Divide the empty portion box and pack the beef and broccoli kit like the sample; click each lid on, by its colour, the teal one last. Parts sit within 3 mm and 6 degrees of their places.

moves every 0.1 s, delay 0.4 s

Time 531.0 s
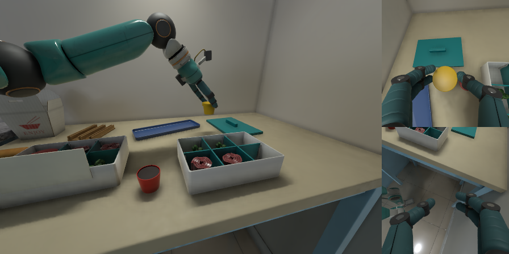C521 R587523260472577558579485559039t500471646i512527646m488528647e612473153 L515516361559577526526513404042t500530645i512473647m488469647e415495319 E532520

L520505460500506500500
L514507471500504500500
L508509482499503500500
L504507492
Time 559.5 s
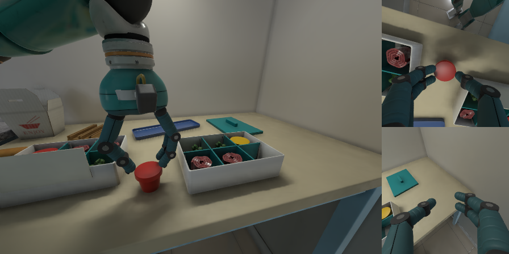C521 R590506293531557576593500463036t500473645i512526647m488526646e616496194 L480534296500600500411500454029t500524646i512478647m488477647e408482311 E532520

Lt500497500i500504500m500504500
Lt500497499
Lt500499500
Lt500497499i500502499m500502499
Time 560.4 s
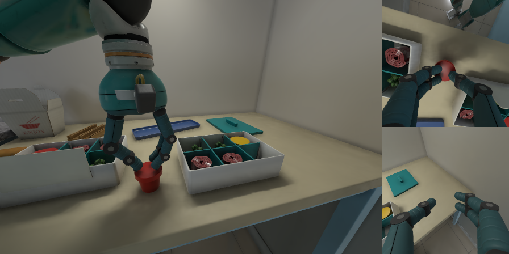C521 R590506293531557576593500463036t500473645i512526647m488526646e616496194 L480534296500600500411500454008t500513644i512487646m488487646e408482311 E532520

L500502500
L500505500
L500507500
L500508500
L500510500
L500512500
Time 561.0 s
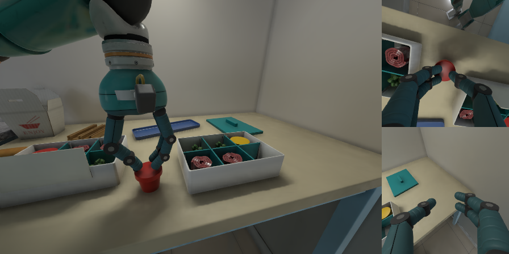C521 R590506293531557576593500463036t500473645i512526647m488526646e616496194 L480535296500600500411500454012t500515645i512486647m488486647e408483311 E532520

Lt500502501
Lt500503502
Li500497502m500497502
Lt500501501i500499501m500499501
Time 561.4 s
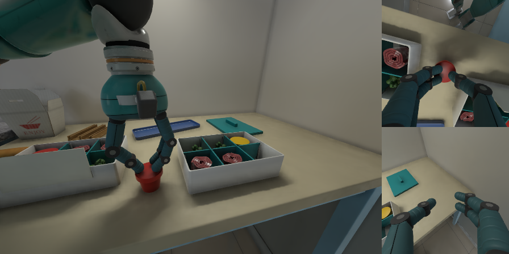C521 R586504299532557576592500462036t500473645i512526647m488526646e611493200 L477533304500600501410501456009t500513644i512487646m488487646e404481319 E532520

L499510499t500497500i500502500m500502500
L499504499t500496498i500503499m500503499
L498497500499500500500t500496499
R500498501 L498490500498498498500t500504501i500496501m500496501
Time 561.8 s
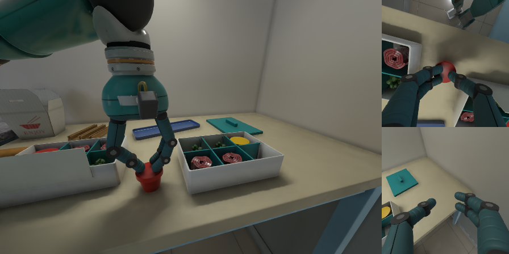C520 R586504299532557576592500462036t500473645i512526647m488526646e611494200 L477533304500600501410500456009t500513644i512488645m488487645e404481319 E532520

L498486501497496495500t500518503i500483502m500483502
L497491501495494493500t500525502i500477502m500477502
L497497501493493491500t500521501i500479501m500480501
L497500501492492491500
L496501502492492491500
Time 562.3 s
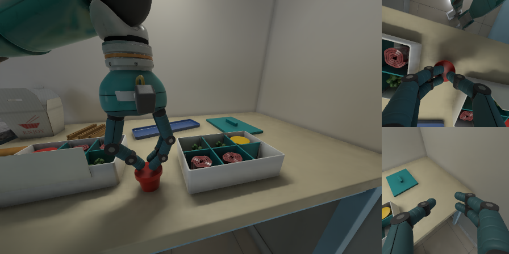C521 R590506294531557576593500463036t500473645i512526647m488526646e616495194 L480533296502600499412501453009t500513644i512487645m488487645e405481310 E532520

L496501502492491490500
L496500501493491490500
L497500500493492491500
L497501501493492491500e481484484
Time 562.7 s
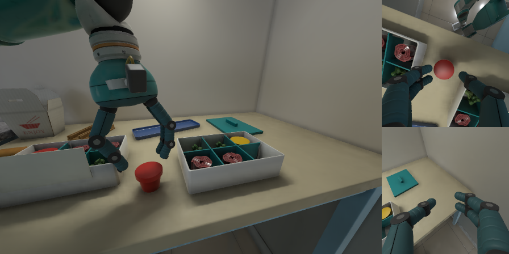C521 R590506294531557576593500463036t500473645i512526647m488526646e616496194 L479531297515598490418507443054t500537646i512465647m488465647e395478304 E532520

L497501501492492490500
L496500501492492490500
L496501501493492491500
L497501501493491491500
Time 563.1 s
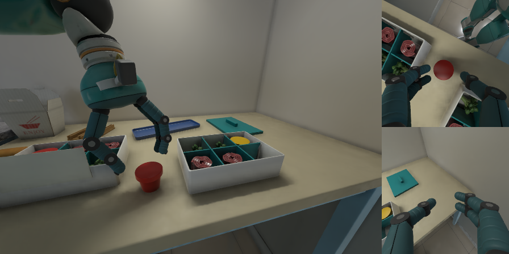C521 R590506294531557576593500463036t500473645i512526647m488526646e616496194 L478531297531594483427512432056t500538646i512464647m488464647e385472297 E532520

L497500501492491491500
L497500501493492491500
L497501501494494492500
L498501500496496495500
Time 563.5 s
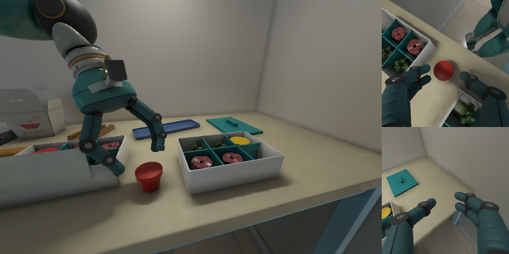C521 R586504299532557576592500462036t500473645i512526647m488526646e611493200 L473529305546586478437514424056t500538646i512464647m488464647e375462298 E532520

L499500500498497498500
L500500500499499499500
hold
hold
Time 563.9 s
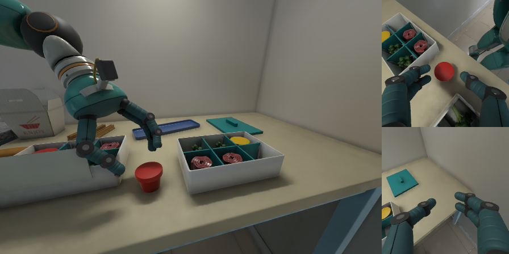C521 R586504299532557576592500462036t500473645i512526647m488526646e611493200 L472529305558578476447513416056t500538646i512464647m488464647e373457294 E532520

L503504500
L506509500
L508512499
L509512498
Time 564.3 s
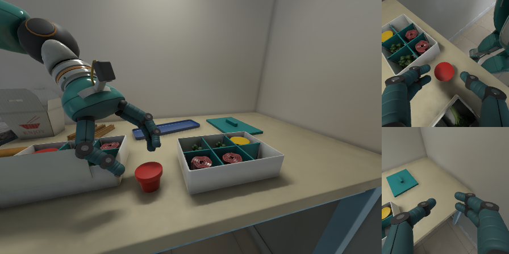C521 R586504299532557576592500462036t500473645i512526647m488526646e611493200 L472529305560576476449513415056t500538646i512464647m488464647e373456294 E532520

L508510498
L507508498
L504505499
L501502499
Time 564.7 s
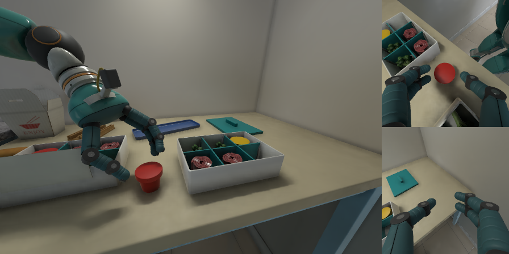C521 R586504299532557576592500462036t500473645i512526647m488526646e611493200 L474533305560576475449513415056t500538646i512464647m488464647e373464297 E532520

hold
hold
Lt500496500i500504500m500505500
Lt500495500i500505500
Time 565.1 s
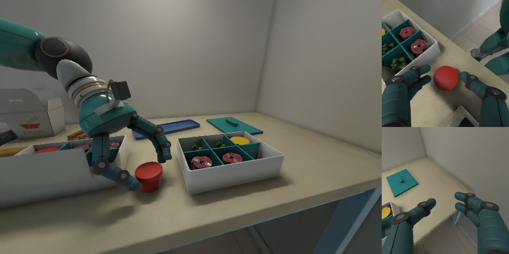C521 R586504299532557576592500462036t500473645i512526647m488526646e611493200 L477536304559577475449513415056t500538646i512464647m488464647e374468298 E532520

Lt500495500i500505500m500505500
Lt500495500i500505500m500506500
Lt500495500i500506500
Lt500498499i500502499m500502499
Lt500497499i500501499m500503499
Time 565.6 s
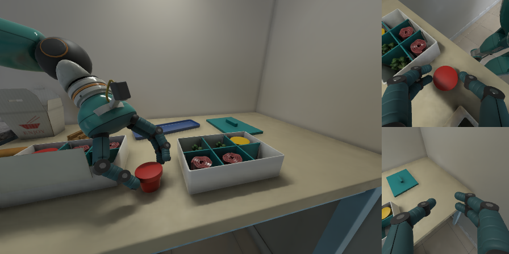C521 R586504299532557576592500462036t500473645i512526647m488526646e611493200 L477535304559577475449513415048t500533646i512468647m488468647e374468298 E532520

Lt500495499i500502499m500505499
hold
hold
hold
L500492500
